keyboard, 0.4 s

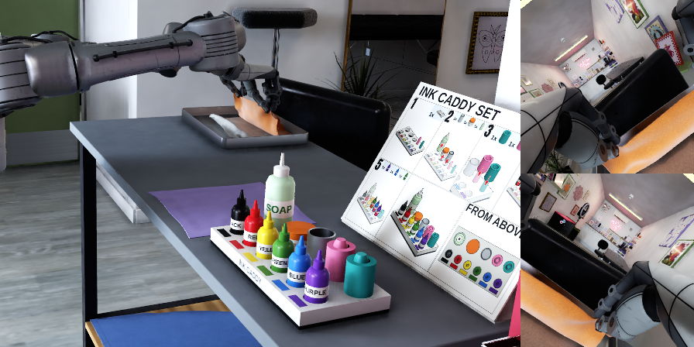R 51 434 1921, 38 90 20, 80 -43 42, 0, tips 17 40 135, 27 52 135, 9 53 136, -11 47 60. L -27 435 2092, 40 90 16, -84 43 -33, 0, tips 17 -41 135, 26 -53 135, 6 -51 135, -11 -47 60. Base. Camera 525, 2 31 95, 100 -6 0

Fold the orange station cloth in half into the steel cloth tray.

R> a14 f13 s7 l1 L> a14 f13 s7
